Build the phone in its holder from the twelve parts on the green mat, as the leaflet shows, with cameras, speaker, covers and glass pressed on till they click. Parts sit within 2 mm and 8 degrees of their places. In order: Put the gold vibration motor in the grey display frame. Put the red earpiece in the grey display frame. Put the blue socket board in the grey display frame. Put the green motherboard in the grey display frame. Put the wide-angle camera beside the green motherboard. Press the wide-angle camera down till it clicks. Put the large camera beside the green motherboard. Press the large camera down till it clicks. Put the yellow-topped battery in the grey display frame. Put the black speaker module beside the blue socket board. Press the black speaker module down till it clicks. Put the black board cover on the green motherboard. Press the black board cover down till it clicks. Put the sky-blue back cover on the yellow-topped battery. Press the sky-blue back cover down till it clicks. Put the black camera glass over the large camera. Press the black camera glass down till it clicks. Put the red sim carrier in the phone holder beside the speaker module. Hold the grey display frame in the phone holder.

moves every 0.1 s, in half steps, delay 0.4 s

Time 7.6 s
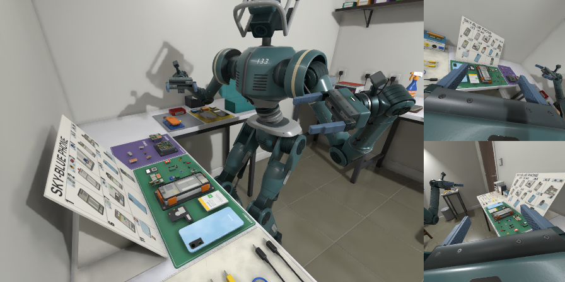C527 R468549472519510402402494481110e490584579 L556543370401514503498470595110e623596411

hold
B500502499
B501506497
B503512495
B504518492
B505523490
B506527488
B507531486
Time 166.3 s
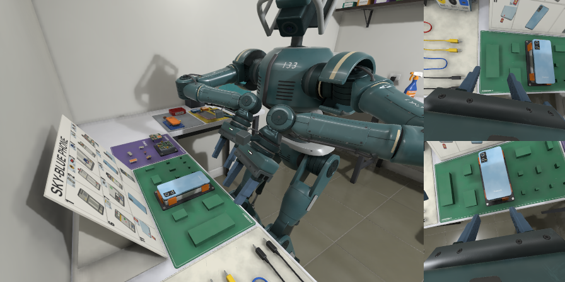C527 R505594394453584472448500586065e474543458 L510587347446582481466500594060e605543319

hold
hold
hold
hold
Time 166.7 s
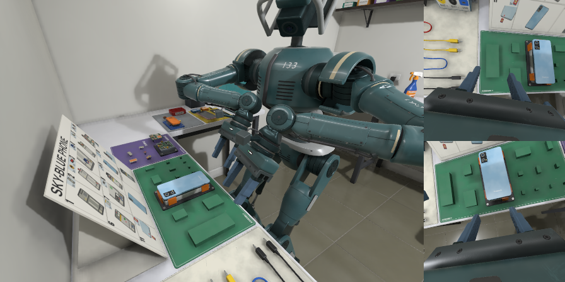C527 R505594394453584472448500586065e474543458 L510587347446582481466500594060e605543319

hold
hold
hold
hold
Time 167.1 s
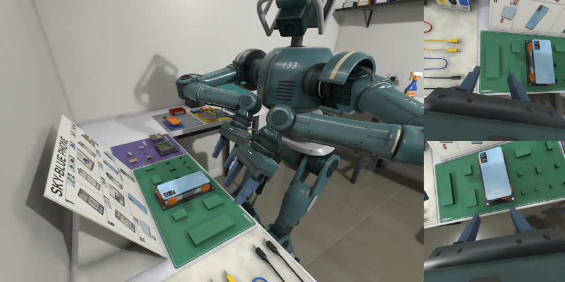C527 R505594394453584472448500586065e474543458 L510587347446582481466500594060e605543319

done
